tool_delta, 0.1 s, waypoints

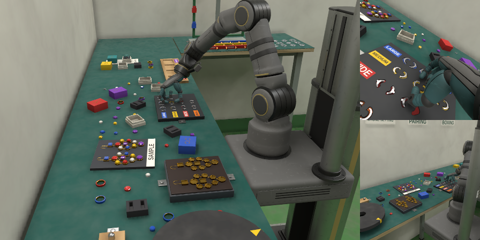R -34 493 1126, 7 94 -33, -98 0 -21, 13, tips 14 20 91, 14 56 92, 6 36 56. Base. Camera 504, 0 45 90, 100 0 0

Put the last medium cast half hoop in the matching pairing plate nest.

R504510479500500500520t498486504i498518502m500500505 B500500500
